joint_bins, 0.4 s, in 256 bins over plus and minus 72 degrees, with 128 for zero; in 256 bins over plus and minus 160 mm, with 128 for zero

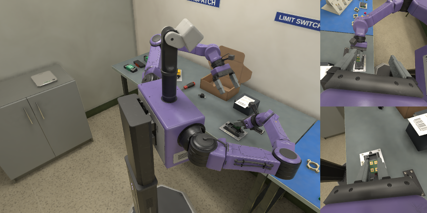R joints 85 38 81 93 113 58 -81, 492 3 73, -15 72 -68, 98 20 0, 23. L joints 133 58 68 123 125 55 -43, 411 42 311, 10 -75 -66, -99 -15 3, 94. Torso joints 746. Base. Camera -270 -679 942, 30 72 -62, 92 -39 -2

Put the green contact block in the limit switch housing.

127 128 128 127 129 130 124 1 128 128 128 128 128 128 128 255 128 128 128 128
